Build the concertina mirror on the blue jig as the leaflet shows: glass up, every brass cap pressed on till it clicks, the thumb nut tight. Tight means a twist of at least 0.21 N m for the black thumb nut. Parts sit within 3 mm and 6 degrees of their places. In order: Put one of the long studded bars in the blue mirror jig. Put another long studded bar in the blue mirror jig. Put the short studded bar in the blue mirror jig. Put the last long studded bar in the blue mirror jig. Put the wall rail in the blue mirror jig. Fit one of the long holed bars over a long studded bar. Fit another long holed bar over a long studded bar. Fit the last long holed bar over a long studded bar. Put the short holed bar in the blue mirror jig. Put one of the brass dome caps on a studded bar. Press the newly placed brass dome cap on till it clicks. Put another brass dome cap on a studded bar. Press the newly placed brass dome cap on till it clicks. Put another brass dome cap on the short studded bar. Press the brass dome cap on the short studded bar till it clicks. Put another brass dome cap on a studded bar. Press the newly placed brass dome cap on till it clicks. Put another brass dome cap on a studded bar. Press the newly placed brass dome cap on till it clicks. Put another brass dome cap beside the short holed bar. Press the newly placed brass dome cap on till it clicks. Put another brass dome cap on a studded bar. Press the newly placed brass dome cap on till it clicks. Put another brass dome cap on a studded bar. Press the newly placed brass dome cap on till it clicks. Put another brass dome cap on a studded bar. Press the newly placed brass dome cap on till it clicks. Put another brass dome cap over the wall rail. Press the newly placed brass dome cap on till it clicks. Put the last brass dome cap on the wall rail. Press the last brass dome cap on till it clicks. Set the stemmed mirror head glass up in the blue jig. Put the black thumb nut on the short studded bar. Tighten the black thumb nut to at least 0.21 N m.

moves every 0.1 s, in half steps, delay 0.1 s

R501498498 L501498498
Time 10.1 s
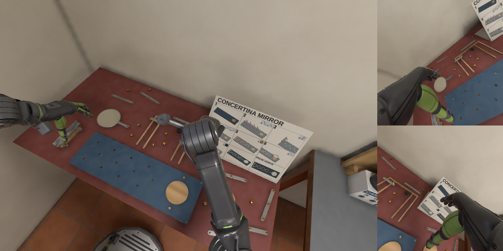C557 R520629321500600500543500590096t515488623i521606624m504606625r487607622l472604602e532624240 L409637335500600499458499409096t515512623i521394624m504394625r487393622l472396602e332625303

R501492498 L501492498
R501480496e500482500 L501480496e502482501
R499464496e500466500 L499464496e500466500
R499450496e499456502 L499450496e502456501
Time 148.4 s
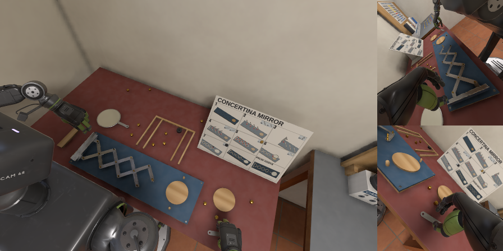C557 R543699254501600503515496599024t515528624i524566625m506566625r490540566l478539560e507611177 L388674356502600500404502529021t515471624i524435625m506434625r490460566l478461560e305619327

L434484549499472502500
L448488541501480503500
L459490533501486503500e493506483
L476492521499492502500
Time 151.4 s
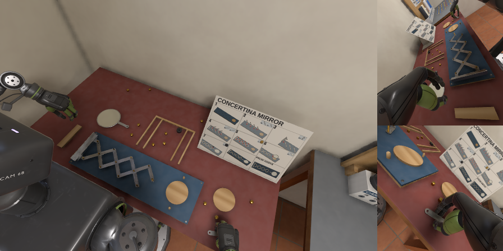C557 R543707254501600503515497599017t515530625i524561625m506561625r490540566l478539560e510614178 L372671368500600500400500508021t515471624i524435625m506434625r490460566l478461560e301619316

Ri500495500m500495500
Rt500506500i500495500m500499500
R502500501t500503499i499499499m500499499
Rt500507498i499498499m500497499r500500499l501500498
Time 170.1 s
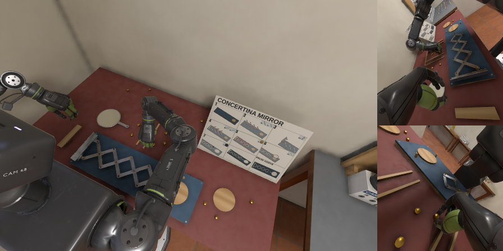C557 R466707355500600498488498401001t515535624i517558626m506543572r490540564l479540557e505638323 L373671368500600500400500508021t515471624i524435625m506434625r490460566l478461560e301619316

Rt500506499i500495499m500500497l500500498
Rm500500497r500501498l500501498
Ri501494498
R501490498
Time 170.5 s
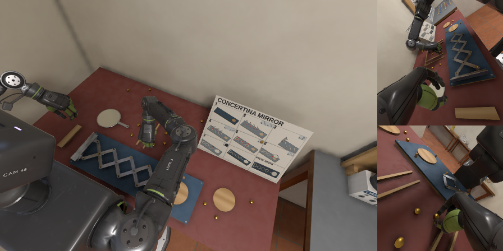C557 R466706355500600497488497401001t515535625i516559626m507544568r490540561l479540554e505638323 L373671368500600500400500508021t515471624i524435625m506434625r490460566l478461560e301619316

R501480498
R501468496
R498454495500502500500
R489440488500506500500
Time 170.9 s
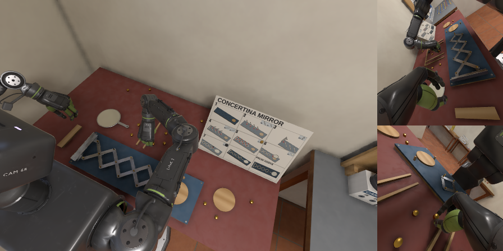C557 R466702354500600497488497401002t515535625i516558626m507544568r490541561l479541554e506636323 L372671368500600500400500508021t515471624i524435625m506434625r490460566l478461560e301619316

R478434478500512500500
R459444460500518500500e518476496
R442462446500522500500e514484496
R432480439500522500500e510498495
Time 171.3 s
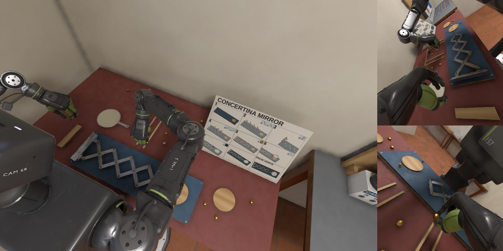C557 R459690349500600498478498403002t515535625i516558626m507544568r490541561l479541554e510631322 L373671368500600500400500508021t515471624i524435625m506434625r490460566l478461560e301619316

R430496438499522502500t501507498i501493498e506508496
R438510445499520502500t501508498i501492498m500500499r500501499e498514499
R452520456499516502500t501509497m500501498r500501498l500500499
R470528471499512502500t501510497i501491497l500501498
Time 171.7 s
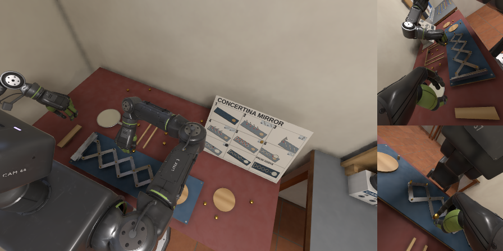C557 R446690337500600498463498407001t515535625i516558626m507544567r490541560l479541554e512631322 L372671368500600500400500508021t515471624i524435625m506434625r490460566l478461560e301619316

R486528485500510500500t501509497m500501497r499501498
R496520492t500505499i501494498m500500499l500500499
R501506496499502502500m500499500r499500500l500499501
Rm500499502r500499501
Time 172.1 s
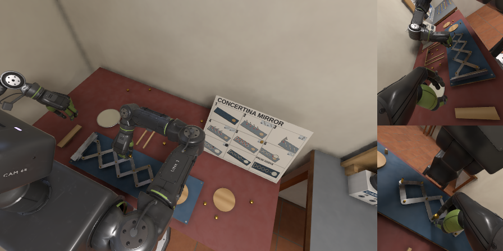C557 R442695334500600498458498409002t515535625i516558626m507545565r490542558l478541552e511635321 L373671368500600500400500508021t515471624i524435625m506434625r490460566l478461560e301620316

R501498498r500499502l501499502
hold
R499502497
R496506499
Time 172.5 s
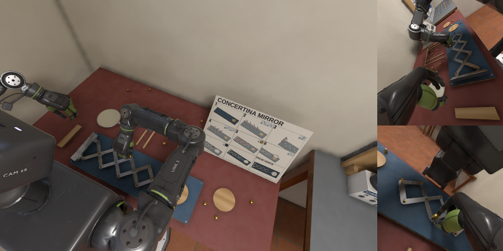C557 R442695334499600497458497409002t515534625i516558626m507544567r490541560l479540554e511635321 L373671368500600500400500508021t515471624i524435625m506434625r490460566l478461560e301620316

R496506499
R496506499
R498508499
R501510498
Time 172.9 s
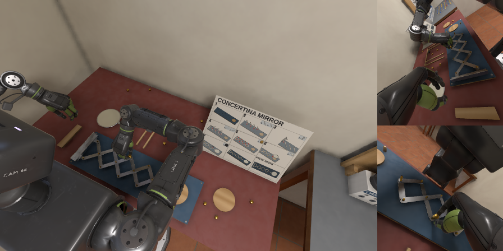C557 R441697335499600497458497409002t515534625i516558626m507544567r490541560l479540554e510636321 L372671368500600500400500508021t515471624i524435625m506434625r490460566l478461560e301620316

R501508496
R501506496
R501504498
R501504498
